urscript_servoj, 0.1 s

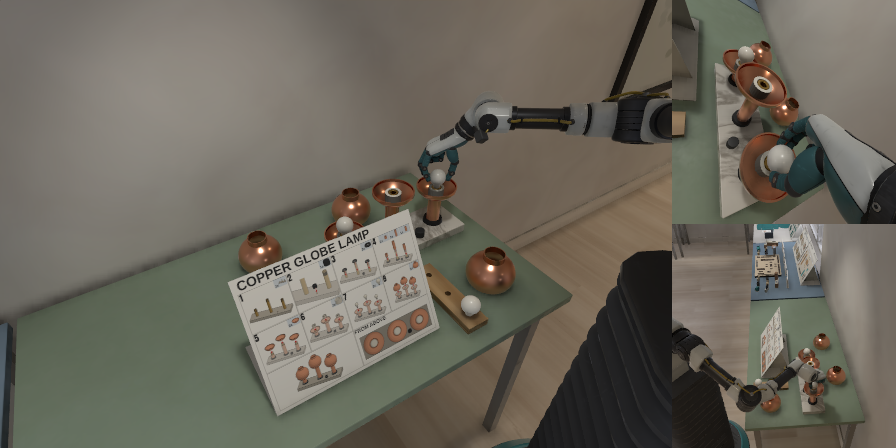R joints -2 65 86 69 -50 -6, 434 -574 189, -1 1 -100, 100 2 -1, 37, tips 15 19 124, 24 71 126, 6 71 126, -10 40 61, -21 40 55. Torso joints 454. Base. Camera 467 458 857, 19 -75 -64, -98 -21 -5
servoj([-0.0325, 1.1272, 1.5013, 1.2012, -0.8721, -0.1039])
rq_move(157)
set_thumb([0.015, 0.019, 0.124])
set_index([0.024, 0.071, 0.126])
set_middle([0.006, 0.071, 0.126])
set_ring([-0.010, 0.040, 0.061])
set_little([-0.021, 0.040, 0.055])
set_torso([0.454])
set_base([0.000, 0.000, 0.0000])

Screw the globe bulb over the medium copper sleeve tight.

servoj([-0.1051, 1.0963, 1.6048, 0.8355, -0.8765, 0.4420])
rq_move(197)
set_thumb([0.018, 0.039, 0.120])
set_index([0.023, 0.059, 0.122])
set_middle([0.006, 0.059, 0.121])
set_ring([-0.010, 0.041, 0.059])
set_little([-0.021, 0.040, 0.053])
set_base([0.000, 0.000, -0.0003])
